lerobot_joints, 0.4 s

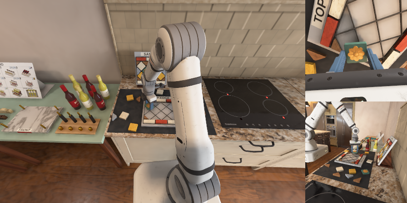R joints -15 29 114 0 36 79, 527 125 976, 1 1 -100, -90 -43 -1, 49. Torso joints 574. Base. Camera 2 144 1603, 66 -5 -75, -8 -100 0
{"j1.pos": -14.8, "j2.pos": 29.4, "j3.pos": 114.1, "j4.pos": 0.4, "j5.pos": 35.7, "j6.pos": 79.2, "grip.pos": 45, "t1.pos": 574.2, "forward.pos": 0.0, "left.pos": 0.0, "turn_left.pos": 0.0}

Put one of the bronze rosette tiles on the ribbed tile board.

{"j1.pos": -10.4, "j2.pos": 27.6, "j3.pos": 118.9, "j4.pos": -0.2, "j5.pos": 32.8, "j6.pos": 62.3, "grip.pos": 36, "t1.pos": 574.2, "forward.pos": 0.0, "left.pos": 0.0, "turn_left.pos": 0.0}
